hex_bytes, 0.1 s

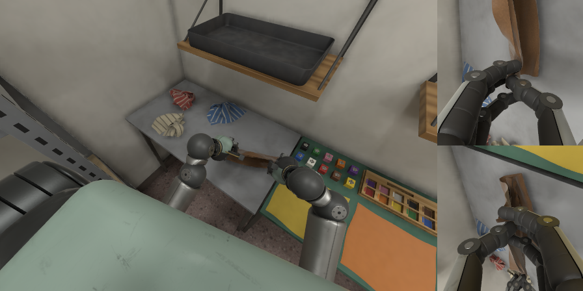R 225 540 297, 8 76 65, -35 63 -70, 0, tips 0 0 141, 23 -5 141, 0 14 149, -23 1 145. L 49 539 367, 42 76 49, -39 64 -66, 0, tips 0 3 144, 23 4 145, 0 -11 149, -23 11 141. Base. Head 23 54. Camera 657, 0 81 58, 100 0 0

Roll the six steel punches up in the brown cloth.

8038688197CB7FC7FFFFF80080080080080080080080080080080080080787481A7CE7F4802FFF800800800800800800800800800800800800800800800800800
